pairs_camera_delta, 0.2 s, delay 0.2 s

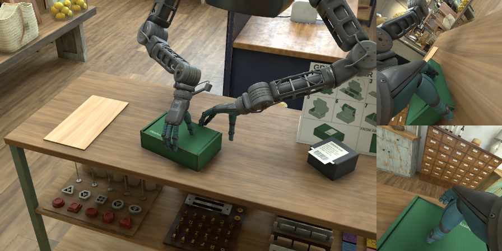R -19 48 1429, 16 87 47, -56 47 -68, 92, tips 15 -7 124, 21 100 125, 4 100 126, -12 100 121. L 106 16 1509, -30 85 43, 80 47 -37, 96, tips 15 12 123, 21 -104 125, 4 -107 125, -12 -107 122. Base. Camera 1776, 1 -82 -57

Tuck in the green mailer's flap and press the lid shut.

R: position x=+1 y=+4 z=+6 rotation rx=-0.4 ry=-0.6 rz=+0.8 grip=-16 thumb thumb_x=+0 thumb_y=+8 thumb_z=+0 index index_x=+0 index_y=+0 index_z=+0 middle middle_x=+0 middle_y=+0 middle_z=+0 ring ring_x=+0 ring_y=+0 ring_z=+0 | L: position x=+6 y=+10 z=+6 rotation rx=-0.4 ry=+1.5 rz=-2.8 thumb thumb_x=+0 thumb_y=+1 thumb_z=+0 index index_x=+0 index_y=-2 index_z=-1 middle middle_x=+0 middle_y=+0 middle_z=+0 ring ring_x=+1 ring_y=+20 ring_z=+3 | base forward=+0 left=+0 turn_left=+0.0
